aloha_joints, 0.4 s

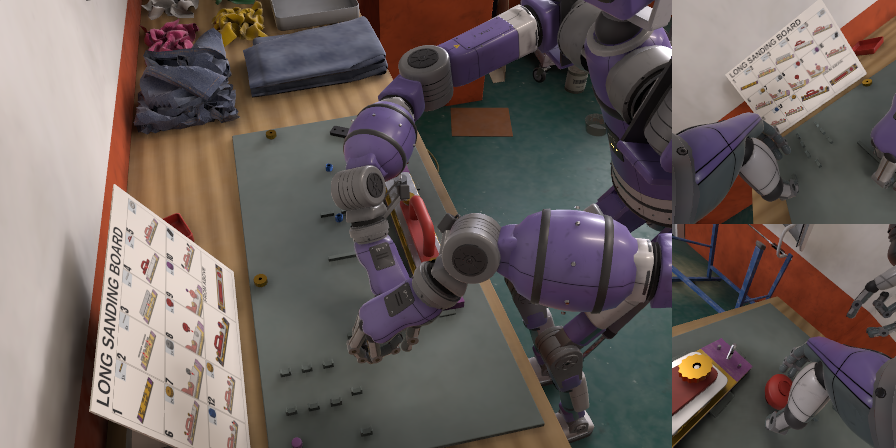R joints 108 -6 -92 50 112 -57 -53, 523 190 42, 0 0 -100, -16 99 0, 64, tips 15 7 125, 24 86 125, 6 86 126, -10 40 66. L joints 136 70 -108 99 75 -55 35, 573 350 160, 0 0 -100, -100 1 0, 38, tips 15 -20 124, 24 -73 125, 6 -73 125, -10 -40 66. Torso joints 397. Base. Camera 695 855 915, -9 -71 -70, -98 19 -7
[2.368, 1.223, -1.887, 1.736, 1.307, -0.958, 0.611, 0.40, 0.015, -0.020, 0.124, 0.024, -0.073, 0.125, 0.006, -0.073, 0.125, -0.010, -0.040, 0.066, 1.888, -0.099, -1.613, 0.876, 1.952, -0.994, -0.929, 0.66, 0.015, 0.007, 0.125, 0.024, 0.086, 0.125, 0.006, 0.086, 0.126, -0.010, 0.040, 0.066, 0.397, 0.000, 0.000, 0.000]

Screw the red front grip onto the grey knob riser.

[2.368, 1.223, -1.887, 1.736, 1.307, -0.958, 0.611, 0.40, 0.015, -0.020, 0.124, 0.024, -0.073, 0.125, 0.006, -0.073, 0.125, -0.010, -0.040, 0.066, 1.888, -0.099, -1.613, 0.876, 1.952, -0.994, -0.929, 0.52, 0.015, 0.014, 0.125, 0.024, 0.077, 0.125, 0.006, 0.078, 0.126, -0.010, 0.040, 0.066, 0.397, 0.000, 0.000, 0.000]
